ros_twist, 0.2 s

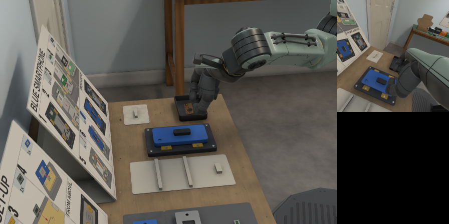R 493 272 104, 32 11 -94, 32 -95 0, 15, tips 22 32 129, 23 81 131, 8 52 89, -13 48 79. Base. Camera 336 1304 756, 18 -82 -54, -98 -20 -2

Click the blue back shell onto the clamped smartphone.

twist: {linear: {x: -0.001, y: 0.001, z: 0.050}, angular: {x: 0.00, y: 0.00, z: 0.00}}
gripper: {position: 0.015}
thumb: {thumb_x: 0.000, thumb_y: 0.000, thumb_z: 0.000}
index: {index_x: 0.000, index_y: 0.000, index_z: 0.000}
middle: {middle_x: 0.000, middle_y: 0.000, middle_z: 0.000}
ring: {ring_x: 0.000, ring_y: 0.000, ring_z: 0.000}
cmd_vel: {linear: {x: 0.000, y: 0.000}, angular: {z: 0.00}}
